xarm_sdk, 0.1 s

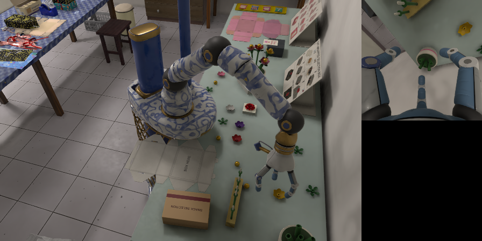R 648 -19 242, 17 -23 -96, 44 89 -14, 88, tips 0 -57 147, 43 25 147, -43 25 147. Base. Camera 892 -553 1085, -59 40 -70, 60 80 -5
arm.set_servo_cartesian([648.4, -18.6, 242.3, -171.9, 14.9, 155.7])
arm.set_gripper_position(528)
arm.move_thumb(0.0, -56.5, 147.0)
arm.move_index(43.3, 24.8, 147.0)
arm.move_middle(-43.3, 24.8, 147.0)
base.move(0.0, 0.0, 0.0)

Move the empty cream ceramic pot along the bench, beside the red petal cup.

arm.set_servo_cartesian([690.4, -3.0, 209.9, -169.5, 19.4, 159.2])
arm.set_gripper_position(414)
arm.move_thumb(0.0, -48.4, 147.0)
arm.move_index(33.3, 18.9, 147.0)
arm.move_middle(-33.3, 18.9, 147.0)
